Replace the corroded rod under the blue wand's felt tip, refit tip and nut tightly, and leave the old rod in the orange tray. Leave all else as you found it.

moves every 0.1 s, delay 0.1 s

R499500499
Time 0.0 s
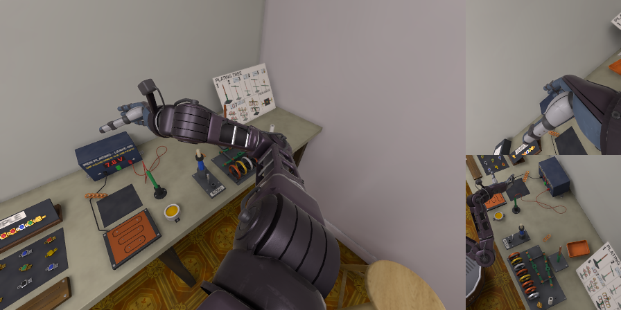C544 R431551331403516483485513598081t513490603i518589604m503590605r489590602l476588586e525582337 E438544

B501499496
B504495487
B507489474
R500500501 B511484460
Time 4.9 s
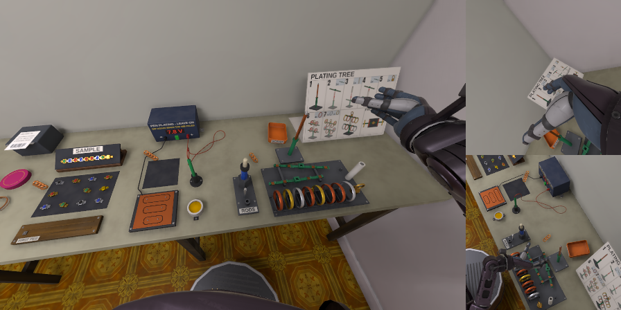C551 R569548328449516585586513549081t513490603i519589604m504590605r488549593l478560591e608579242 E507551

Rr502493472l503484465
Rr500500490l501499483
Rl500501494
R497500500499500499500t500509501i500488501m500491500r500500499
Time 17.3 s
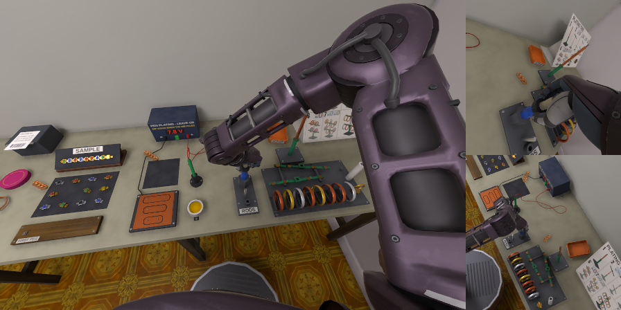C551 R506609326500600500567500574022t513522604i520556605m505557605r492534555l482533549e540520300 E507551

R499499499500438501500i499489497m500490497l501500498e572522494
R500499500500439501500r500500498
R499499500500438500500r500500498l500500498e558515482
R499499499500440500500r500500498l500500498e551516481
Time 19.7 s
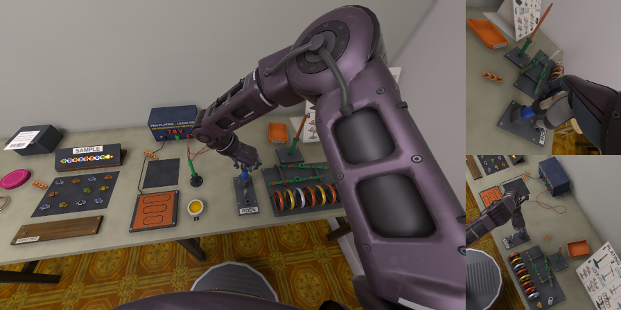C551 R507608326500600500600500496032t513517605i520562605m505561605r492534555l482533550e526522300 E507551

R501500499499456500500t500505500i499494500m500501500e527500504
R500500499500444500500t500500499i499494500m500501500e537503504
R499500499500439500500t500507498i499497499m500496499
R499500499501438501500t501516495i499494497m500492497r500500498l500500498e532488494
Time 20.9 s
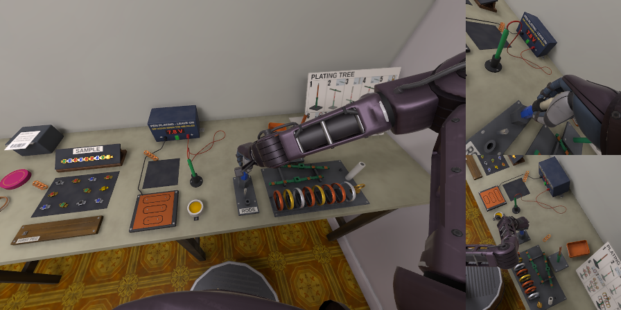C551 R506609326501600499452501588021t513523604i520556605m505557605r492534551l482533546e573528294 E507551

R498499501501474501500t500505499i500498500m500498500r500501500l500501500
Rt500499500i500501500m500501500r500500501l500500501e504501498
Rt500498500i500503500m500504500
R499499500500500499500t500496500i500505500m500506500
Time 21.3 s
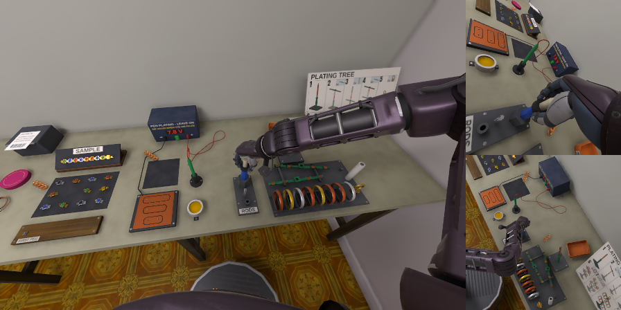C551 R506609326499600500421499561023t513521605i520556605m505557605r492534550l482534545e578529292 E507551

Rm500504500
Rm500501500
R499500499t500498500r500500501l500500501
R499501498500508500500i500501500r500500502l500500502
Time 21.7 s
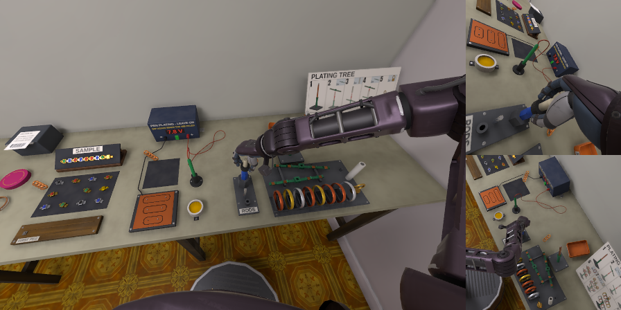C551 R506608326500600500421500561032t513517605i520561605m505562605r492534551l482534545e578529292 E507551

R499501498500522500500m500501500r500499502l500500502
R499500499500538500500r500500502l500500502
R499499501500551500500e488521513
R498499500500559500500r499500502l500500501
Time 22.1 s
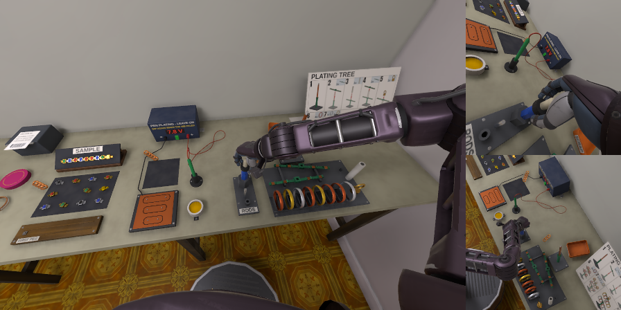C551 R506609326500600500439500580033t513516605i520562605m505562605r492533553l482533548e580535292 E507551

R497500500500562500500l500500501e453493523
R498500499500562499500l500500501e435472521
R499500499500562498500e425460515
R500499499500562498500e423460506
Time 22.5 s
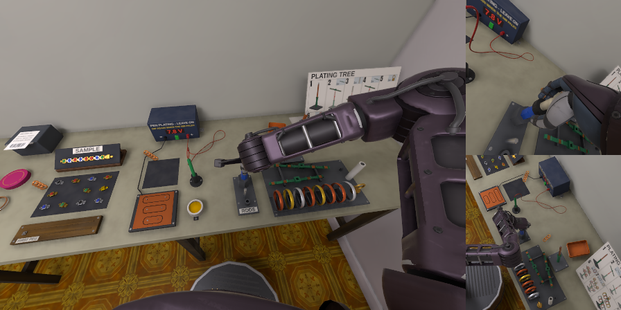C551 R506608326499600499515501599034t513516605i520562605m505563605r491533555l482533549e564534300 E507551

R500499500500562499500e431470500
R500499500501562499500e442483497
R500499499500562499500e450492496
R499499499500557499500e459497496
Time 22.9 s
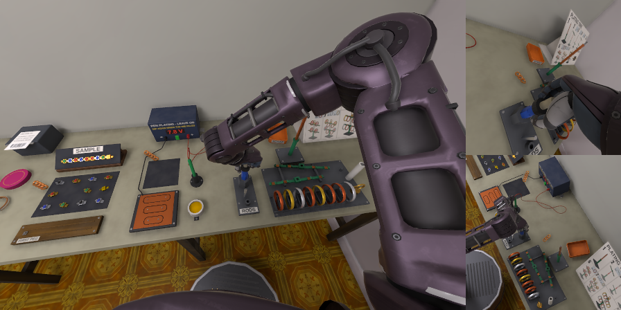C551 R507609326500600500584501555034t513516605i520562605m505563605r491533555l482533549e538523302 E507551

R498499500500549500500e468498496
Rt500506500i500495500m500495500l501499501
R500500499500495500500e502499500
R501500498499467500500i500495500m500495500e519500502
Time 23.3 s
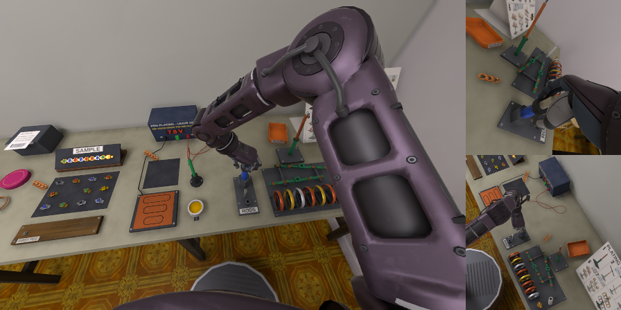C551 R506609326500600500600500493032t513517605i520561605m505562605r491533555l482533549e525522300 E507551

R501499499499449500500t500505500i500501500m500501500e533502504
R499499500500441500500t500504499i499498499m500499499e539501503
R499499500501439500500t501512496i499494498m500495498r500501499l500500499e533491497
R499500499501438500500t501519494i499490498m500491497r500500497l500500498
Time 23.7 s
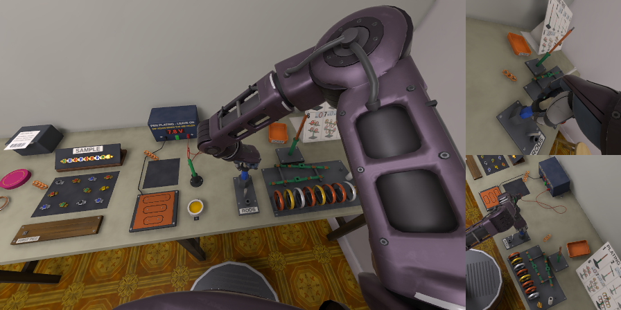C551 R507608326500600499587500549025t513522605i520559605m505559605r491533555l482533550e536522301 E507551

R500499498500437500500t501520493i499490498m500490497l501500498e549499494
R500499498499438501500l501500498e570518495
R500499500500439501500r500500498l501500498e571521491
R500499500500439501500r500500498e562517485
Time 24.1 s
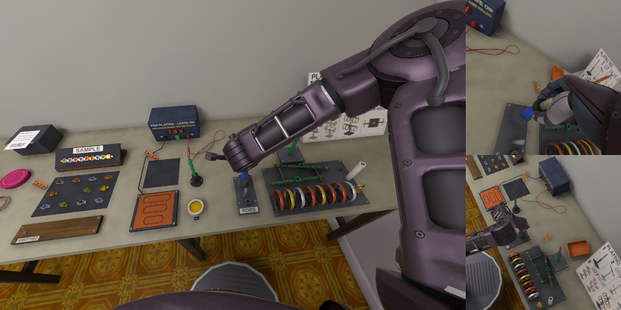C551 R506608326501600499521501598021t514524604i520556605m505558605r491533553l483533548e554522299 E507551

R500499499500439500500t501520493r500500498l500500498e555515481
R500499500500443500500e543515483
R500500500500451501500r500500498l500500498e525507488
R499499501500465501500t500510498i499495499m500495499r500500499l500500499e510500494
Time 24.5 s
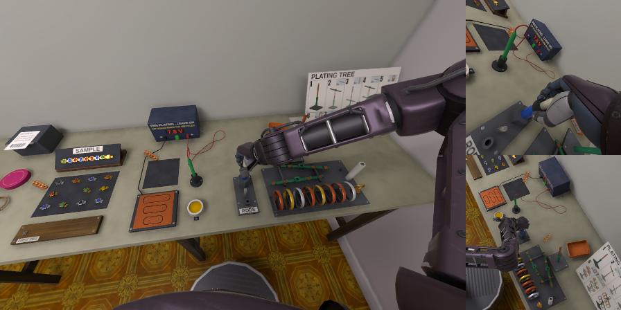C551 R506608326501600500444501583020t514524604i520556605m505557605r492533550l482533546e575528293 E507551

R498499501500482501500t499500500i500499500m500499500r500500501l500500501
R498499500500502500500t500498500i500502500m500502500e508513499
R499500500500521500500t500497500i500505500m500505500
R499500500500539500500t500497500i500505500m500505500
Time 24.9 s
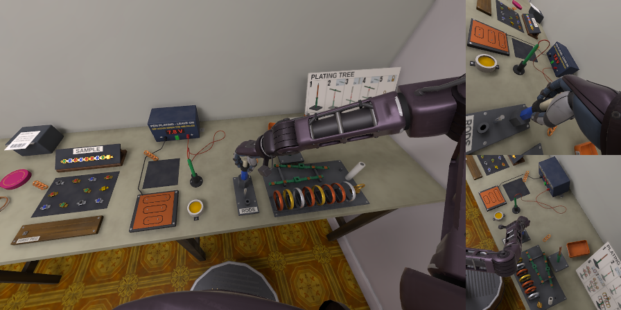C551 R506608326500600500422500563024t513520605i520556605m505558605r492533551l482533546e578530292 E507551

R499500500500552500500e488522513
R498499500501559500500t500497500i500502500m500501500r500500501l501500501e469508520
R497499500501561499500r500500503e448486524
R498499500500562499500t499499500i500501500r500501503l500500502e433468521
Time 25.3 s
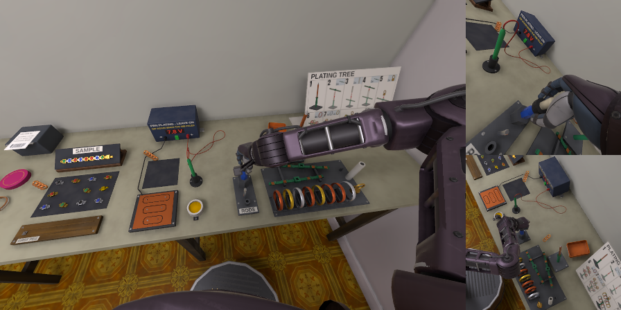C551 R506608326500600499474501596032t513518605i520561605m505562605r492533551l482533546e575538296 E507551

R499500499500563499500r500501503l500500502e424459514
R500500499500562499500l500500502e423460504
R500499500501563498500e431473500
R500498500500563498500l500500501e443486498
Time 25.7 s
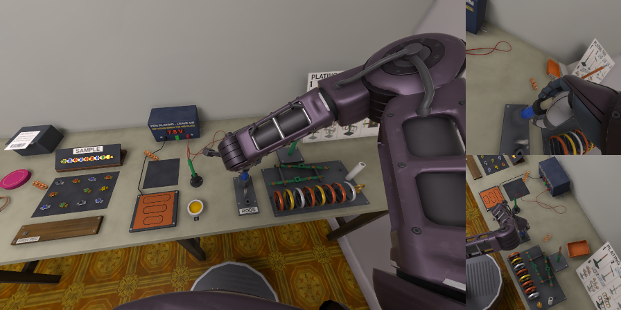C551 R506609326499600499554501584033t513517605i520562605m505562605r492534555l482533549e549526302 E507551

R500499499500563499500e452494497
R499499499500558500500e459496496
R498499500500549500500e467498496
Rt500506500i500495500m500496500
